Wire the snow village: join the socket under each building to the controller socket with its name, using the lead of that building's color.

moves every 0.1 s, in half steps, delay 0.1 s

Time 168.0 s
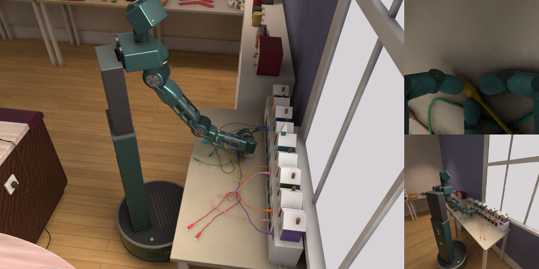C542 R565822592496583556505556417021t500481636i516510637m484509636e507764560

hold
hold
R496502500500502500500t500503500i498499500m502499500
R491504500500504500500t500505500i496497500m504498500
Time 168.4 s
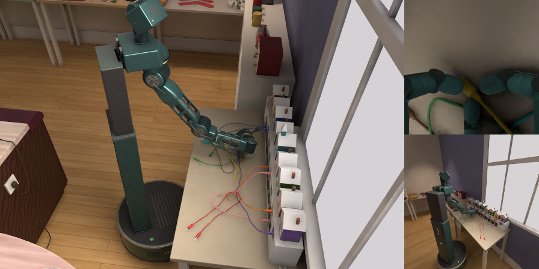C542 R565822592496583556505556417021t500481636i516510637m484509636e507764560

R492506502m504498500
R496508502t500504500i496497500m504498501
Rt500504500i496498500m503498501
R498506501500500500500t500504500i496498500m504498500
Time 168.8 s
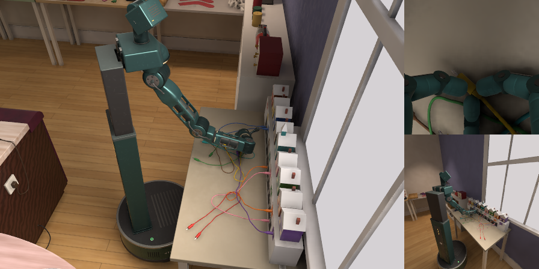C542 R565822592498583556503556417010t500487636i512507636m489506636e505766560

Rt500499500i496498500m500500501
R499504503t500501499i497498498m502499498
R499498503t500503499i495497496m505497497
R499488503t500504498i495497496m506497496
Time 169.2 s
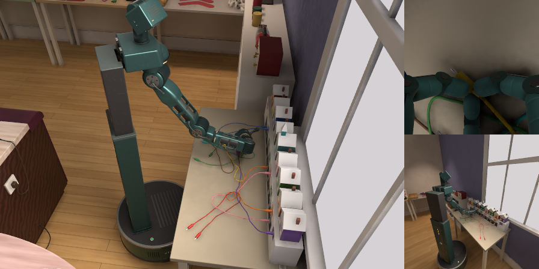C542 R564822592498583556503556417007t500488636i510506637m490506637e505766560

R499476503i494497495
R498468501t500503498i493496495m507496495
R500476500t500503499m508496495
R500490500t500503499i492495494m508495494
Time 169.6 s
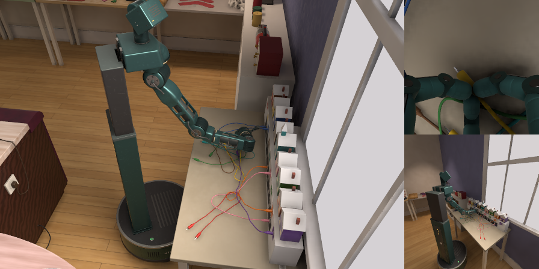C542 R564818593498583556503556417004t500491634i510506637m490506637e503767560

Rt500502499i491495493m509495493
Rt500502499
Rm510494493
R495498503503502501500t500503499i489494492m511494492
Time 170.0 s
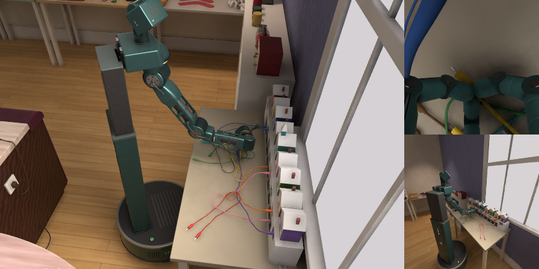C542 R564817593498583556503556417002t500493633i509505636m491505637e503767560

R473486509516508501500t500504498i488493491m512493491
R447474519527514500500i487493490m513493490
R429468542526518498500t500505497i487492489m514492489
R428468567517518498500i486492489
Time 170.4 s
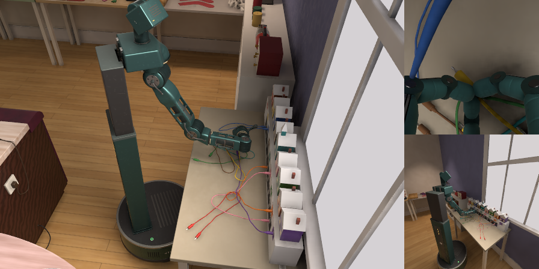C542 R559814595500577563499563423001t500494633i509505637m491505637e496772561

R440474590509514500500
R455482603504510500500
R470492611
R480498613t500505497
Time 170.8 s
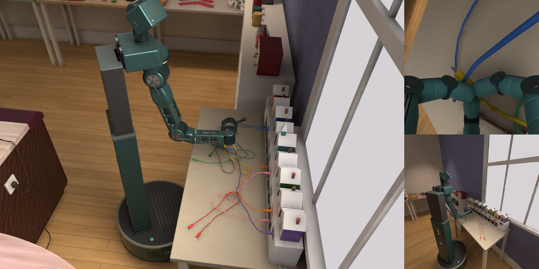C542 R547809614508572569492569428001t500495633i509505637m491505637e474781570

R487500614i486492488
R491500614m515492488
R492500615
R494502614
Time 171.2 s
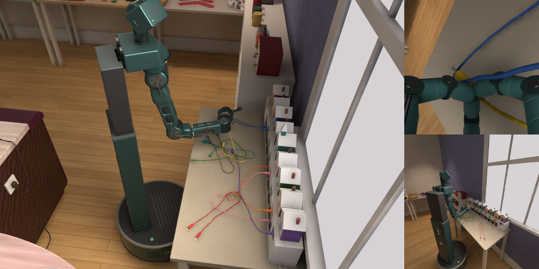C542 R544809637508572569491569428001t500495633i509505637m491505637e473781575

R494502614
R492502615
R489502617
R473506630
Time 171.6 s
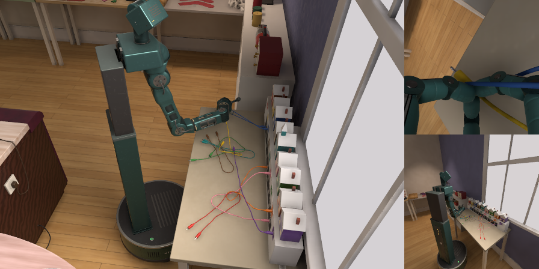C542 R545808656511572569491569429001t500496632i510506637m491505637e476780580

R456508645
R450510653t500498503
R490506516497500499500 B500500500
R491504522
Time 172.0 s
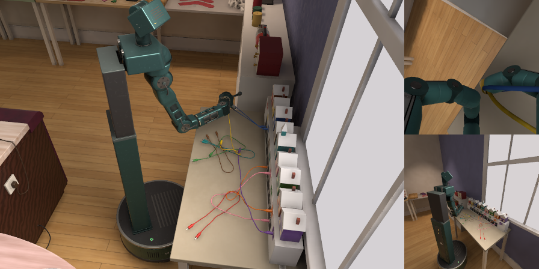C542 R548807667513571569489570430007t500500628i521512635m491505638e480778585

Rt500499503i477487492
hold
hold
R476504523
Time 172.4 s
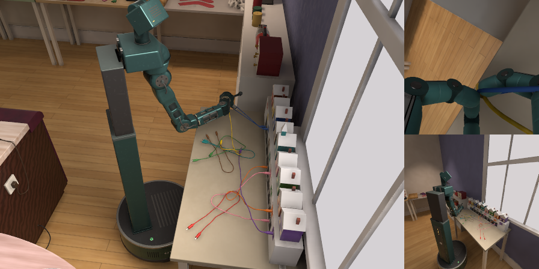C542 R550807666517571568488570430002t500500628i515509633m491505638e480778584

R477506525
R480508526
hold
R481506521
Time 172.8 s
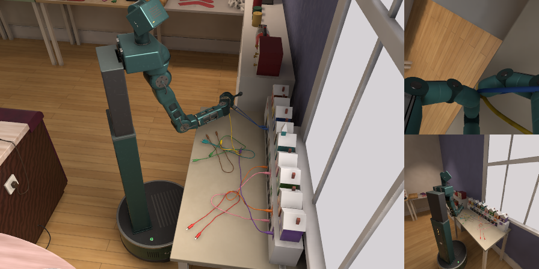C542 R550807666516571568488570430002t500500628i515509633m491505638e480778584

hold
R483506520
R483506520
R485506519
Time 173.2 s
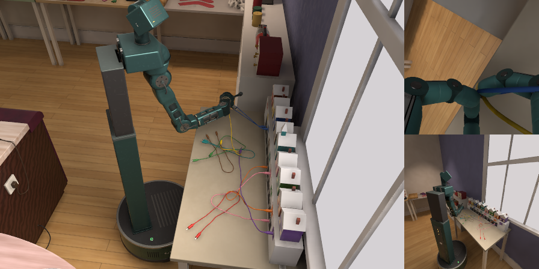C542 R550807666516571569488570430002t500500628i515508634m491505638e480778584

R486506516
hold
hold
hold
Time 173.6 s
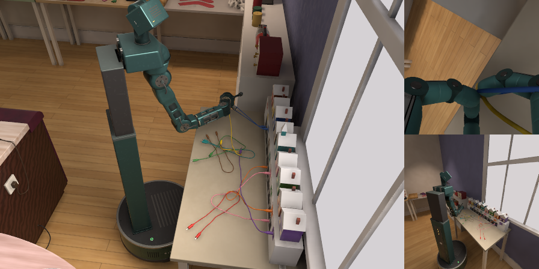C542 R550807665515571568489570430002t500500628i515508634m491505638e480778584

R494510501496496504500
R503516483493496508500
R511522468490494507500
R517524458489490505500
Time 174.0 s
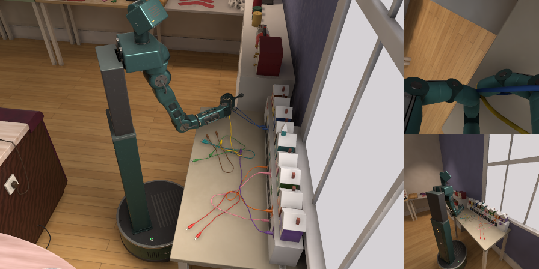C542 R550809663512573567487568428002t500500630i514508635m490506639e481778584

R522522451490488503500
R522520451490488503500i481489490
R515516459491490500500m516491485
R510512470493492499500t500498501i483490492m514492487
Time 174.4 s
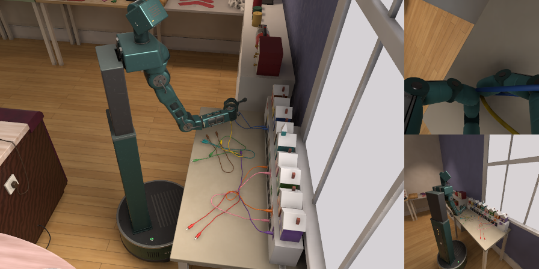C542 R554813653506578563492563423001t500500631i513508635m490506639e486776582

R504506485496494500500t500496502i487492495m511494491
R502504495t500495503i488493496m509495492
Rt500496503i486492495m511494491
R499504503t500497502i485491493m512493490
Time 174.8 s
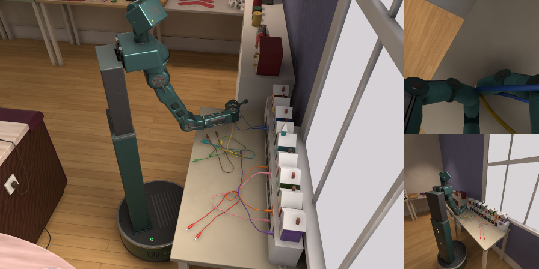C542 R555814650504579561495561421002t500500631i514508636m490506640e489775582

Rt500498501i484491492m514492488
Rt500499501i483490491m515491487
R498504501t500499500i482489490m516491486
R499506498t500501500
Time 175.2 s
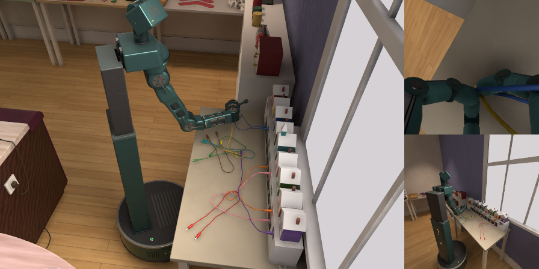C542 R555814651504579561495561421002t500500631i513508636m490506639e489775582

R499514494496500502500t500499500
R499522485i482490491m515491487
R498530479494498501500t500499501
R498536474494496501500i483490491
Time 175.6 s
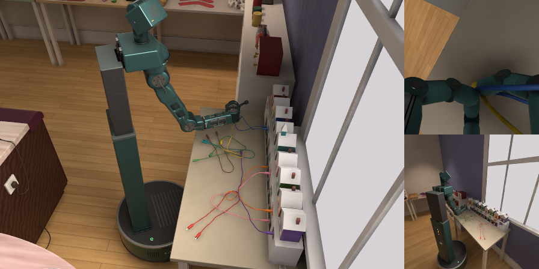C542 R555815648504580560494560420001t500500630i513507637m491505639e489775581

R501534475496496500500m514492489
R504524480498496501500
R503512487m513492489
Rt500498503i487493490m512493490
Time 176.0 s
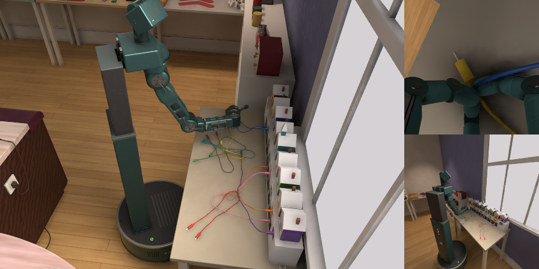C542 R555821644501581558497558419000t500500629i510506639m491505639e491775580

Rt500495505i491495494m508495493
Ri492495494m508495494
hold
hold
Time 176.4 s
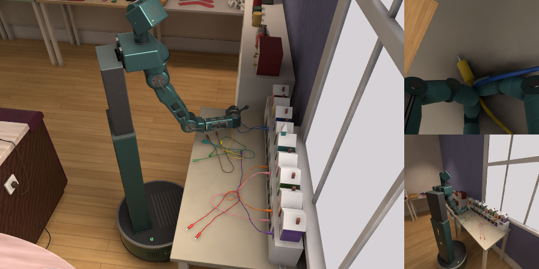C542 R555821643501581558497558419000t500499629i510506639m490506639e490775580

hold
hold
hold
hold
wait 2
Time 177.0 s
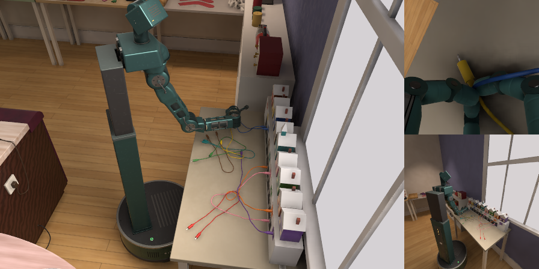C542 R555821643501581558497558419000t500499630i510506639m490506639e490775580

hold
Rt500491506i496498495m504497495
R500498500t500480509i507504499m493504499
Rt500470510i517510501m483510500
R500496500t500474505i520512502m480511501
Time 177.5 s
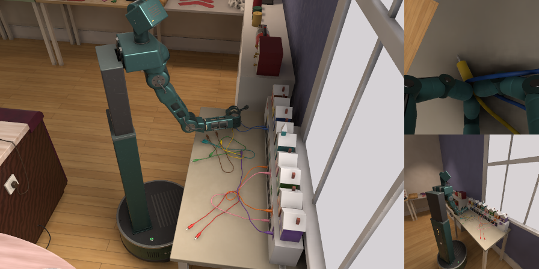C542 R555821643501581558497558419011t500487636i512507637m488507638e490775580

R500496500
R500494500i507504500
R500494500t500498500
hold
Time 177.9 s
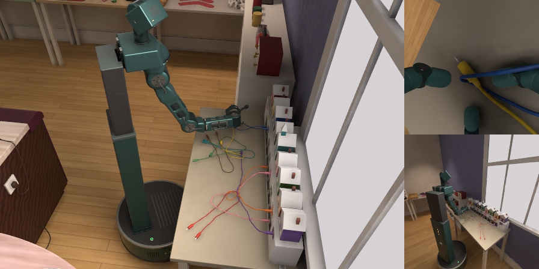C542 R555820643501581558497558419051t500466639i529517639m471517639e490775580

R500496500
R499492498
R500488496
R500484491
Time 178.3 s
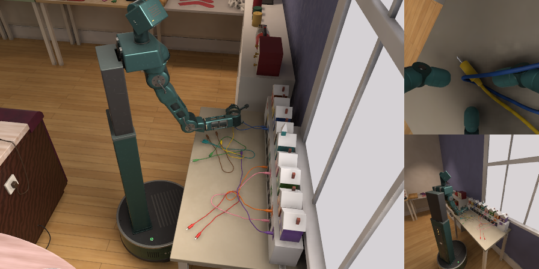C542 R555819643501581558497558419052t500466639i529517639m470517639e490775580

R499480485
R500474478
R500472473
R500470473
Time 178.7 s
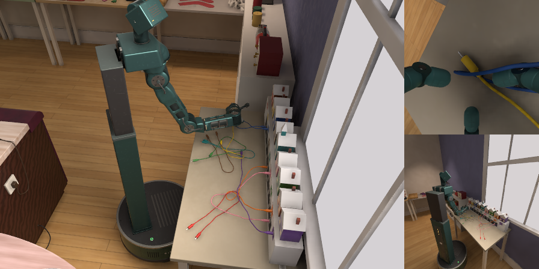C542 R555814640501581558497558419052t500466639i530517639m470517639e489775579

R498472474
R500480482
hold
hold
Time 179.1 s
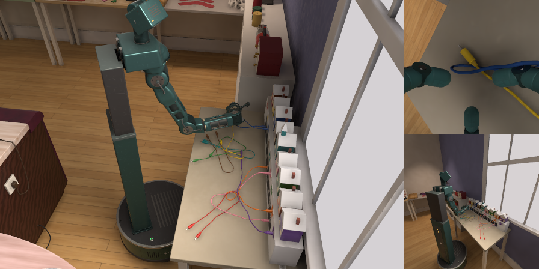C542 R555809635501581558497558419052t500466639i530517639m470517639e488776577

hold
R489498483499504498500
R476496465498510496500
R465496457497512499500
R465494462497510499500
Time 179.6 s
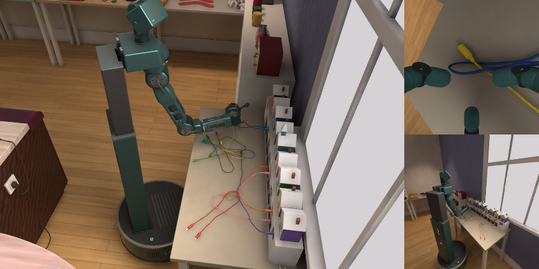C542 R553809632504582558495558419052t500466639i530517639m470517639e484777575

R470496468500506500500
R476496479
R487498488
hold
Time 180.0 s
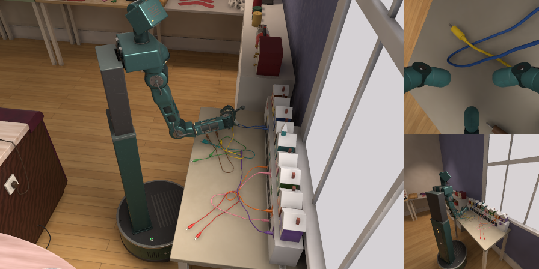C542 R547808625507582557491557419052t500466639i530517639m470517639e476780573

hold
R500500500
R500498504500502500500t500504498i498499498m503499498
R508490521498504501500t500509498i493496498m507496498
R518482540497504499500t500512498i490494498m510494498
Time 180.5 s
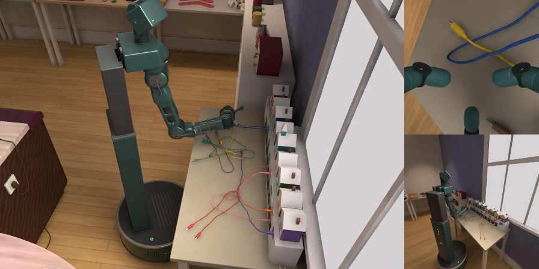C542 R546808625507582557490557419049t500468638i529517638m471517638e476780573

R529482557497506499500i491495499m509495499
R532494564498506501500m505497499
R534508559498506501500t500504500i495497500m505497500
R531518549500504500500t500503499i498499498m502499498
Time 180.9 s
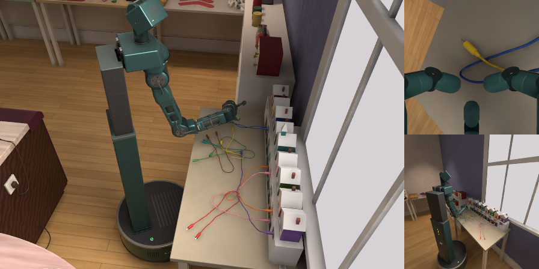C542 R551805635509583555487556418028t500478637i520511637m480511637e480779576

R525522537t500499500i498499500m502499500
R518522527502502499500t500499499i498499499m502499499
R511514512t500502498i494497497m505497497
R504506504t500501500i499500500m501500500
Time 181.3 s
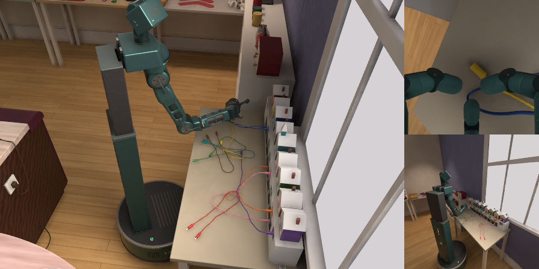C542 R557809644510583555485556418024t500479636i517510636m483510636e485777580

Rt500503499i496498498m504498498
Rt500500502i502501502m498501502
B501500500
B510500500
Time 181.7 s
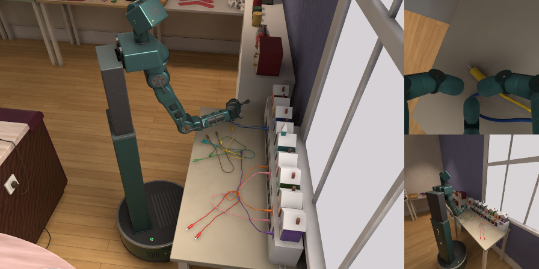C542 R557810644510583555485556418018t500481636i514508635m485508635e485777580

B524500500
B538500500
R508506503 B542500499
B535500499
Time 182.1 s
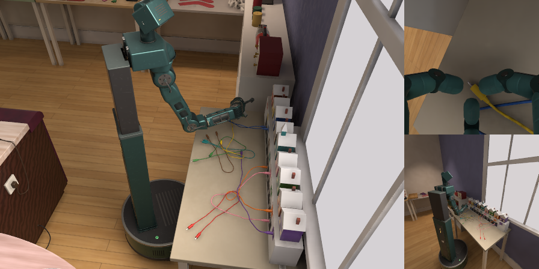C542 R566810648511583555486556419021t500481637i516509636m484509636e493777583

B519500499
hold
hold
hold
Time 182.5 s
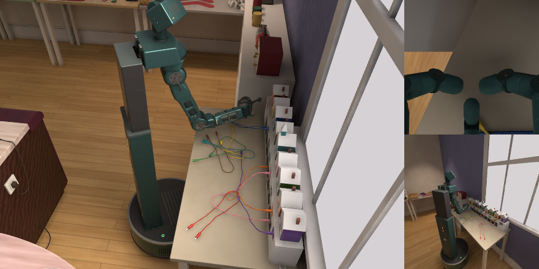C542 R574810650510583555485556419021t500481637i516509636m484509636e502777586

hold
hold
hold
hold
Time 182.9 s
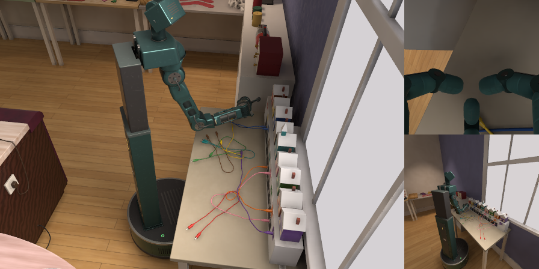C542 R574810650510583555485556418021t500481637i516509636m484509636e502777586

hold
hold
hold
R504498503489492483500
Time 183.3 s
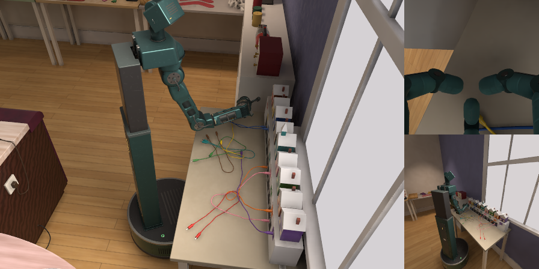C542 R573810650510583555485556418021t500481637i516509636m484509636e502777586

R502494504479484463500
R502486508471476447500
R503482510469470442500
R505474515466466441500
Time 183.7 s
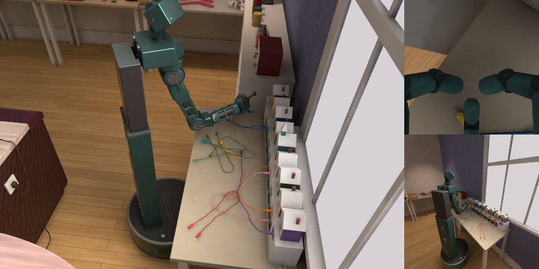C542 R575808651527585545510544411021t500481637i516509636m484509636e500777587

R503470519467464443500
R501462524469462442500
R498458528469460442500
R496456533469458444500
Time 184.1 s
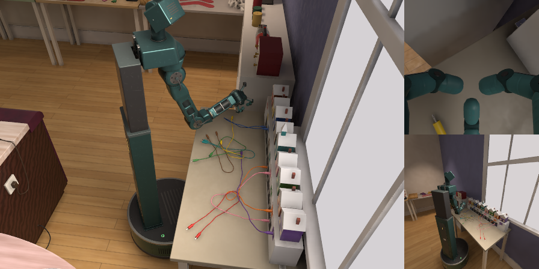C542 R576801655552578536545511411021t500481637i516509636m484509636e498778590

R495454538470456446500
R490454543469454448500
R486454547470452450500
R483456551471450452500
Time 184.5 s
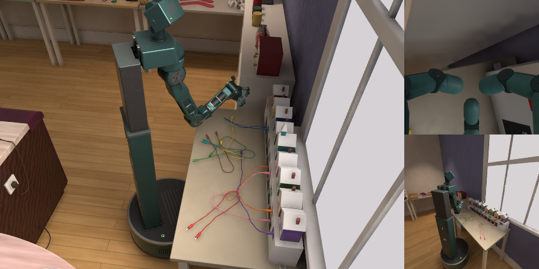C542 R575792663567563539567471432021t500481637i516509636m484509636e497777594

R480458553471448452500
R476462555472446454500
R472466556471444456500
R471472557472442458500
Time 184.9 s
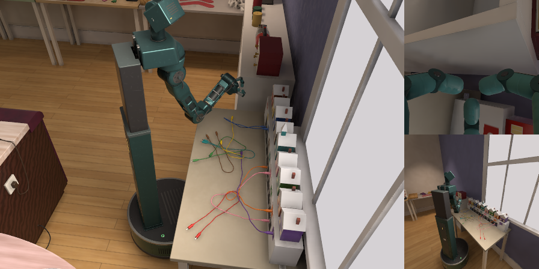C542 R570783674569548554570437467021t500481637i516509636m484509636e498775599

R465478556470442459500
R463484552471442461500
R461488551472440462500
R459496547471438465500
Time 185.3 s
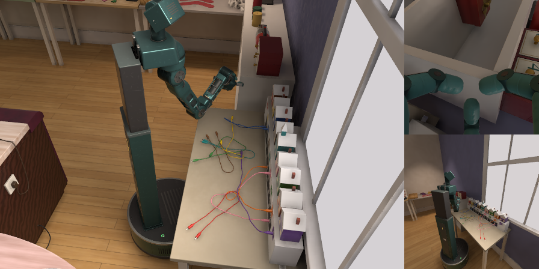C542 R563779686556543571553416509021t500481637i516509636m484509636e500773605

R459502543471436465500
R460508536470436468500
R459514530470436471500
R460520522469436473500
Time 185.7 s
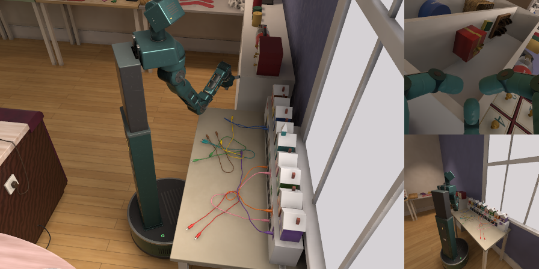C542 R554780694532548581520413544021t500481637i516509636m484509636e502770611

R462526517469434473500
R466530508468434476500
R470536499469434478500
R475538490468434480500
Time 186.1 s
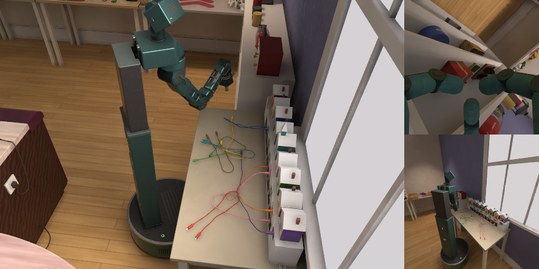C542 R546786697505563577480425563021t500481637i516509636m484509636e503766617

R478540482466432481500
R486540476464432482500
R491542469463434485500
R498542461462434488500
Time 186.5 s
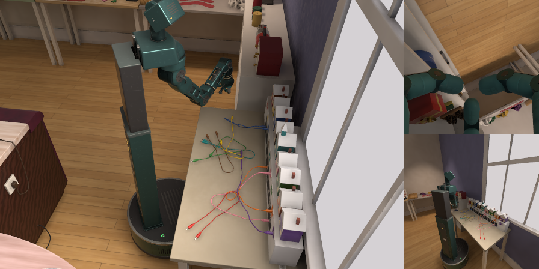C542 R541795693481581556441445560021t500481637i516509636m484509636e505763621

R504540455462434488500
R512538449462434490500
R517534449462440492500
R514520466475462495500
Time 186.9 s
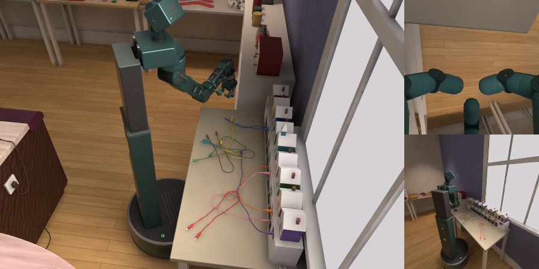C542 R543804681469594516413465535021t500481637i516509636m484509636e507758625

R504508487489484496500
hold
hold
R514510475483476497500
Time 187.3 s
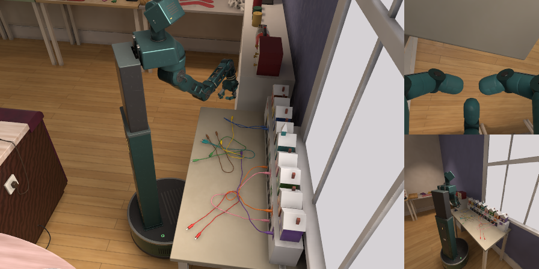C542 R544805679469595509410468530021t500481637i516509636m484509636e507758626

R529522452467450496500
R542524441458438497500
R546520441456442497500
R545512446459448498500
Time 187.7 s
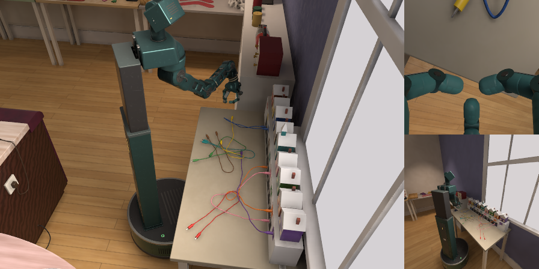C542 R550809669473594478404474506021t500481637i516509636m484509636e509755628

R541508453463454498500
R536504464470462499500
R529502472477470498500
R517500485487484500500
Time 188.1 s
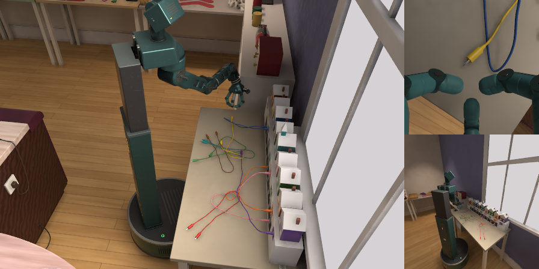C542 R558810659484585450405472483021t500481637i516509636m484509636e512750632

R506500495496494500500
hold
hold
R477504503514516493500
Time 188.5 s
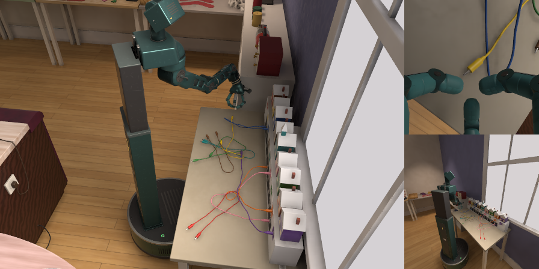C542 R560810657487583446406472479021t500481637i516509636m484509636e512749632

R454506505529534487500
R437506507542548486500
R435500513546554486500
R439498517546558486500
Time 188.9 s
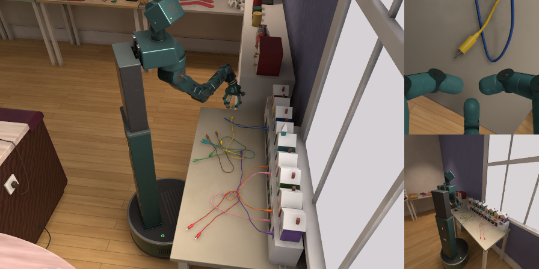C542 R549811660484595474401484502021t500481637i516509636m484509636e503763622

R446494518547560487500
R454488519548560489500
R459484516550560488500
R465478515549560491500
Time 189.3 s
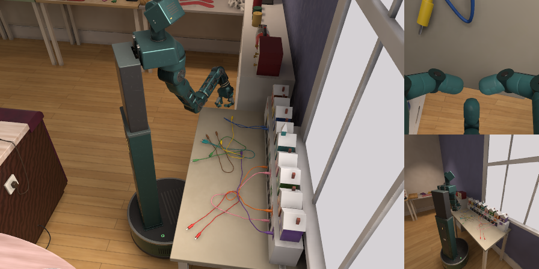C542 R539809665491599514409486538021t500481637i516509636m484509636e494772612

R471474514550558493500
R480470514549558495500
R488468511549560495500
R495466507550560497500
